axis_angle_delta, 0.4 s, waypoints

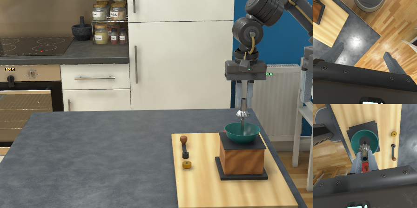R 405 -342 1141, 1 0 -100, 91 -42 1, 17. L 457 26 1259, 0 0 -100, 0 100 0, 110. Camera 1205 770 1623, -40 -85 -34, -90 43 -2

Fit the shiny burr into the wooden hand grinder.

right position: 0.1 0.0 -1.0; gripper: 0.0
left position: 0.0 0.0 0.0
